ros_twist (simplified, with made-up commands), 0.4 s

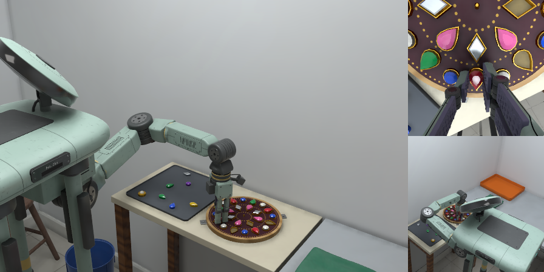R 518 -367 36, 0 0 -100, -66 -76 0, 19. Base. Camera -656 -950 913, 80 44 -41, 49 -87 2

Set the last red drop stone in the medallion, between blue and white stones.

twist: {linear: {x: 0.000, y: 0.000, z: 0.001}, angular: {x: 0.00, y: 0.00, z: 0.00}}
gripper: {position: 0.035}
cmd_vel: {linear: {x: 0.000, y: 0.000}, angular: {z: 0.000}}
